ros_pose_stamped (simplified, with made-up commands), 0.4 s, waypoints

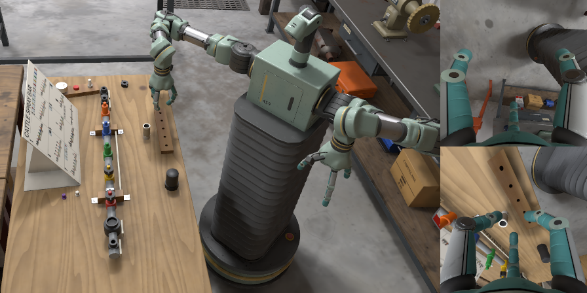R 305 -400 1034, 0 0 -100, 15 99 0, 45, tips 0 -31 146, 26 15 146, -26 16 147. L 381 325 1214, 0 0 -100, 0 -100 0, 142, tips 0 82 147, 71 -41 147, -71 -41 147. Base. Camera 1316 494 2154, -62 -36 -70, -60 79 13
right_pose: {position: {x: 0.3055, y: -0.4003, z: 1.0342}, orientation: {x: -0.075, y: -0.997, z: 0.000, w: 0.002}}
right_gripper: {position: 0.0447}
right_thumb: {thumb_x: 0.0000, thumb_y: -0.0306, thumb_z: 0.1461}
right_index: {index_x: 0.0261, index_y: 0.0146, index_z: 0.1462}
right_middle: {middle_x: -0.0263, middle_y: 0.0156, middle_z: 0.1466}
left_pose: {position: {x: 0.3815, y: 0.3255, z: 1.2145}, orientation: {x: -1.000, y: 0.000, z: 0.001, w: 0.001}}
left_gripper: {position: 0.1421}
left_thumb: {thumb_x: 0.0000, thumb_y: 0.0820, thumb_z: 0.1466}
left_index: {index_x: 0.0711, index_y: -0.0410, index_z: 0.1465}
left_middle: {middle_x: -0.0711, middle_y: -0.0410, middle_z: 0.1465}
base: {forward: 0.0000, left: 0.0000, turn_left: 0.000}

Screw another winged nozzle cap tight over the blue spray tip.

right_pose: {position: {x: 0.2817, y: -0.4241, z: 1.0441}, orientation: {x: -0.076, y: -0.997, z: 0.000, w: 0.001}}
right_gripper: {position: 0.0455}
right_thumb: {thumb_x: 0.0000, thumb_y: -0.0293, thumb_z: 0.1461}
right_index: {index_x: 0.0266, index_y: 0.0141, index_z: 0.1461}
right_middle: {middle_x: -0.0267, middle_y: 0.0152, middle_z: 0.1466}
left_pose: {position: {x: 0.3810, y: 0.3258, z: 1.2146}, orientation: {x: -1.000, y: 0.000, z: 0.000, w: 0.000}}
base: {forward: 0.0002, left: -0.0001, turn_left: 0.000}
